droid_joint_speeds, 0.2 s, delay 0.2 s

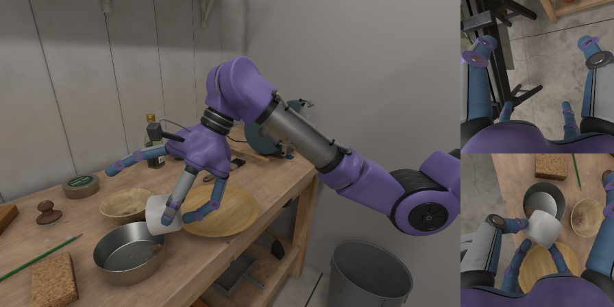R joints 36 -1 89 55 -124 132, 743 -185 123, 42 23 -88, 15 -97 -19, 68, tips 0 -38 179, 140 0 161, -1 50 181, -32 0 179. L joints 17 109 134 -115 92 -66, 467 413 332, 41 15 -90, 15 -98 -9, 195, tips 0 110 179, 110 0 179, 0 -110 179, -110 0 179. Camera 565 177 402, 16 -91 -38, -98 -18 1

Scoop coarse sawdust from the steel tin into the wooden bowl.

[-0.02, 0.02, 0.01, 0.04, 0.03, 0.01, 0.73, 0.000, 0.000, 0.000, 0.000, 0.000, 0.000, 0.000, 0.000, 0.000, 0.000, 0.000, 0.000, 0.01, -0.02, 0.01, -0.02, 0.03, -0.01, 0.00, 0.000, 0.000, 0.000, 0.000, 0.000, 0.000, 0.000, 0.000, 0.000, 0.000, 0.000, 0.000]
